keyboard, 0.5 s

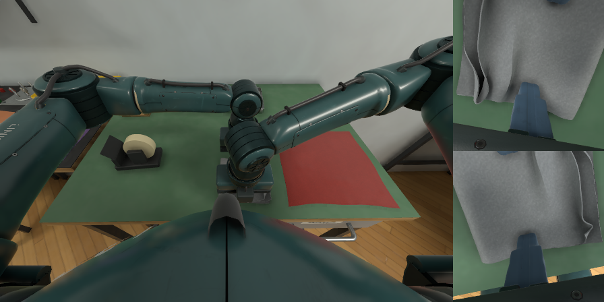R 38 392 182, 2 100 9, 100 -2 0, 0. L 41 393 284, 2 100 -4, -100 2 1, 0. Base. Head 0 50. Camera 1229, 0 77 64, 100 0 0

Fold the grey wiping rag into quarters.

R> d4 z16 L> d4 z14
